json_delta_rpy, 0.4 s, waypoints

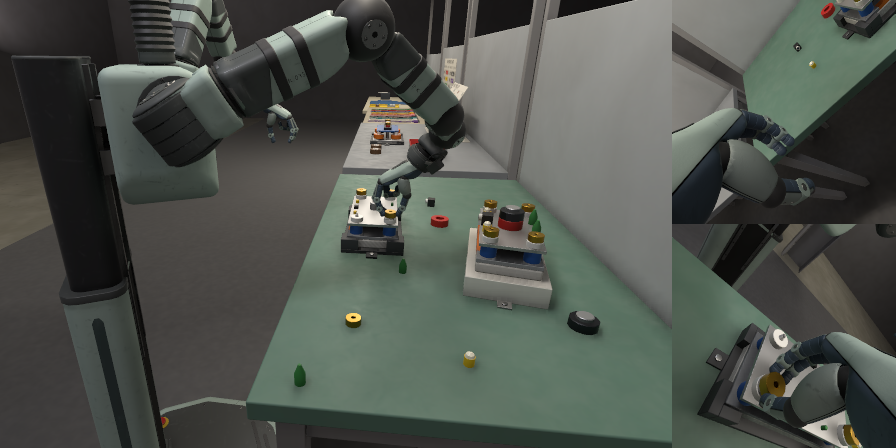R 477 -120 942, -1 0 -100, -72 69 0, 19, tips 12 24 104, 21 55 105, 5 55 104, -8 34 52. L 374 389 1015, 0 -1 -100, -94 34 -1, 37, tips 12 -15 105, 20 -64 105, 5 -64 105, -8 -34 55. Base. Camera 53 -863 1248, 34 86 -37, 93 -37 1

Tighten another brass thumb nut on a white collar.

{"right": {"position": {"x": -0.9, "y": -0.5, "z": 0.7}, "rotation": {"roll": 0.1, "pitch": -0.3, "yaw": -51.4}, "grip": 0.04, "thumb": {"thumb_x": 3.3, "thumb_y": 20.2, "thumb_z": -7.1}, "index": {"index_x": -1.9, "index_y": -11.1, "index_z": -3.0}, "middle": {"middle_x": -0.9, "middle_y": -8.8, "middle_z": -2.8}, "ring": {"ring_x": 0.0, "ring_y": 0.0, "ring_z": -2.7}}, "left": {"position": {"x": -0.1, "y": -0.3, "z": 0.3}, "thumb": {"thumb_x": 0.0, "thumb_y": 0.3, "thumb_z": 0.1}, "index": {"index_x": 0.0, "index_y": -0.1, "index_z": 0.0}, "middle": {"middle_x": 0.0, "middle_y": -0.1, "middle_z": 0.0}, "ring": {"ring_x": 0.0, "ring_y": 0.1, "ring_z": -0.6}}, "base": {"forward": 0.3, "left": 0.1, "turn_left": 0.0}}
